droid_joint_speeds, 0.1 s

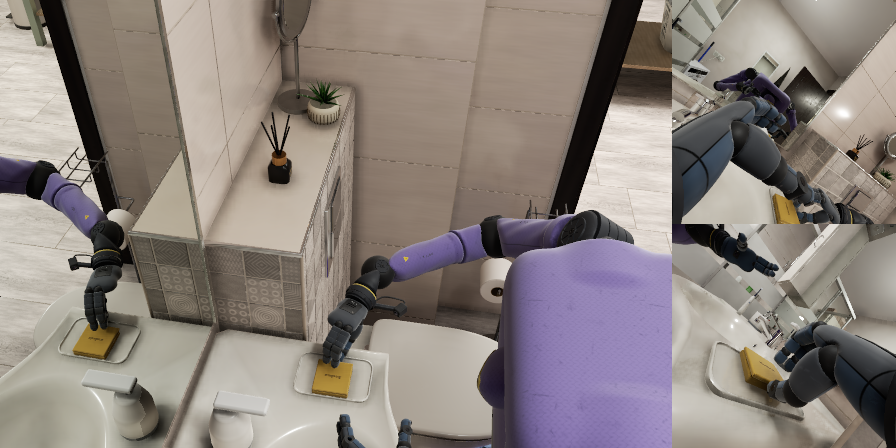R joints 37 45 -44 99 -61 34 111, 503 -124 926, 25 62 -74, 27 69 67, 24, tips 17 20 105, 26 60 107, 7 60 107. L joints -2 29 -18 144 15 -25 91, 400 104 1077, 33 -95 0, -92 -32 -24, 83, tips 17 11 104, 26 -92 107, 7 -92 107. Torso joints 334. Camera 364 656 1985, 13 -73 -67, -98 -18 0

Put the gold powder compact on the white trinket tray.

[0.00, 0.00, 0.00, 0.00, 0.00, 0.00, 0.00, 0.71, 0.000, 0.000, 0.000, 0.000, 0.000, 0.000, 0.000, 0.000, 0.000, 0.00, 0.00, 0.00, 0.00, 0.00, 0.00, 0.00, 0.00, 0.000, 0.000, 0.000, 0.000, 0.000, 0.000, 0.000, 0.000, 0.000, 0.000]
